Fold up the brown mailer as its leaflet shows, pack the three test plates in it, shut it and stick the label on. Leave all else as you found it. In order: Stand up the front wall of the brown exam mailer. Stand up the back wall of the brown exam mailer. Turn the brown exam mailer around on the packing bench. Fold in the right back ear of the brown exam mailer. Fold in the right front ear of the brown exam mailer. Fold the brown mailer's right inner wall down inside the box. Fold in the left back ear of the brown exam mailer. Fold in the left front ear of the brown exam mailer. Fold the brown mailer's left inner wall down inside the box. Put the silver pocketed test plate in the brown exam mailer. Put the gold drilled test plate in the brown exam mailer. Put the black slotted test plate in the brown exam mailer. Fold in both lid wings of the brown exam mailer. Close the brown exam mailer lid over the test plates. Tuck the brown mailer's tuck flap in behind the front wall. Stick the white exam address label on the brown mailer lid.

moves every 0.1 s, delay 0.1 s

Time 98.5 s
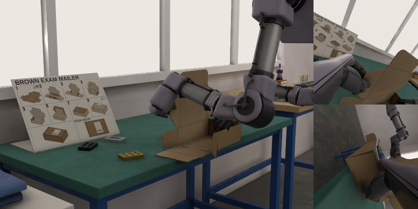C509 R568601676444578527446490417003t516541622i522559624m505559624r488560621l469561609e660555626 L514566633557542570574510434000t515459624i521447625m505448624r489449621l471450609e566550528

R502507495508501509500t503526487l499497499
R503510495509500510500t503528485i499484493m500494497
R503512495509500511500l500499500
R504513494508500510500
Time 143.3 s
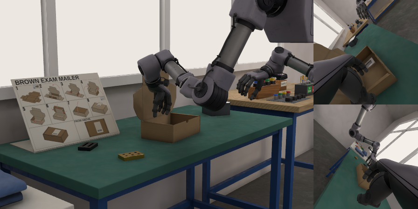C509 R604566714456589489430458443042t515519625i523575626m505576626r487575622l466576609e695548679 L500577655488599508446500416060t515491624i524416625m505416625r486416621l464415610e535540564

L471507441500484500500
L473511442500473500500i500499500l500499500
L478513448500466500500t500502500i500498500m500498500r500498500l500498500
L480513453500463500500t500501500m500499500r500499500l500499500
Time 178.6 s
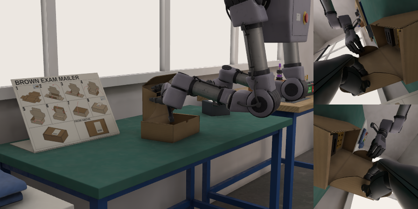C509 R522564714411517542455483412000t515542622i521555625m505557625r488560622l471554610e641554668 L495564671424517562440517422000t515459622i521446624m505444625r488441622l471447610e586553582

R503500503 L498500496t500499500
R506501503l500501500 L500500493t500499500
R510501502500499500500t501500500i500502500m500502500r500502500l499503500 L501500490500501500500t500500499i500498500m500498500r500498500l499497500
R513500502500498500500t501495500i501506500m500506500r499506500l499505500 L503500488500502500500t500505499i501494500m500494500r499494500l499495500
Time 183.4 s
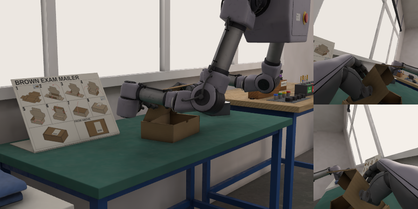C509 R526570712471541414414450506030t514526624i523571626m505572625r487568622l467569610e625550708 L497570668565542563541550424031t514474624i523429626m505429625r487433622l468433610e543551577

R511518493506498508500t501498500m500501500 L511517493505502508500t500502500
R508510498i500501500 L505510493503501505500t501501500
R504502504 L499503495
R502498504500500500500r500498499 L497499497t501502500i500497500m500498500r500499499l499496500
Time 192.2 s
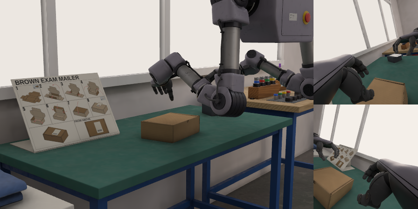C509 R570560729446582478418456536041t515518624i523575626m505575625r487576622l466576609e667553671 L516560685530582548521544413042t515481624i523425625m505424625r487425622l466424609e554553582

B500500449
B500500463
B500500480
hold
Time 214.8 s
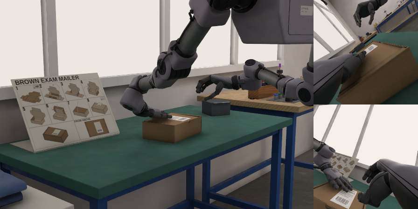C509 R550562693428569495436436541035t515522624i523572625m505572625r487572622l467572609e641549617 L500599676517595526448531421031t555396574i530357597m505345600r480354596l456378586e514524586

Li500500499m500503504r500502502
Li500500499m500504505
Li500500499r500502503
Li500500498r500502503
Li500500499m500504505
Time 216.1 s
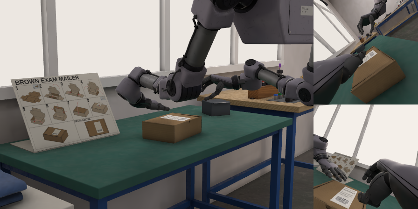C509 R550562693428569495435436541035t515522624i523572625m505572625r487572622l467572609e641549617 L495587660516596525448529420029t555396574i530358599m505347602r480355598l456378586e521543565

L486483456
L486484456
L491489469
L496495486
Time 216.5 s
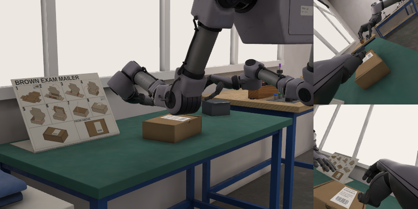C509 R550562693428569495435436541035t515522624i523572625m505572625r487572622l467572609e641549617 L489580642515596525448529420029t555396574i530358599m505347602r480355598l456378586e517548550

hold
hold
hold
hold
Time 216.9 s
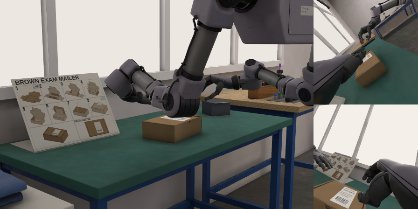C509 R550562693428569495435436541035t515522624i523572625m505572625r487572622l467572609e641549617 L489579641516596525448529420029t555396574i530358599m505347602r480355598l456378586e517548550

hold
L501501499
hold
hold
hold
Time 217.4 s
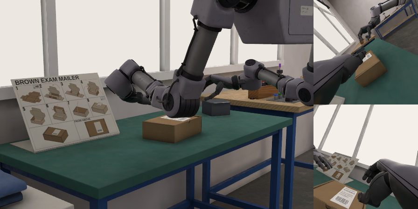C509 R550562693428569495435436541035t515522624i523572625m505572625r487572622l467572609e641549617 L489580641516596525448529420029t555396574i530358599m505347602r480355598l456378586e517548550

hold
hold
hold
hold
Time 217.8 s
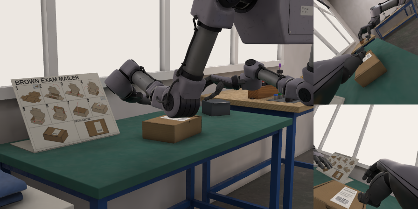C509 R550562693428569495435436541035t515522624i523572625m505572625r487572622l467572609e641549617 L489580641516596525448529420029t555396574i530358599m505347602r480355598l456378586e517548550

hold
hold
hold
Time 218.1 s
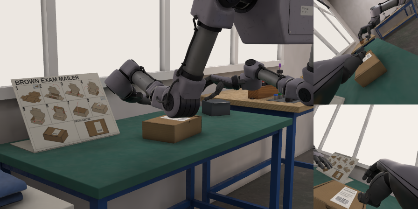C509 R550562693428569495435436541035t515522624i523572625m505572625r487572622l467572609e641549617 L489580641516596525448529420029t555396574i530358599m505347602r480355598l456378586e517548550

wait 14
Li500498498
Li500497496
Li500498497
Li500498497
Li500498498
Li500498498
Li500498497
Li500498498
done
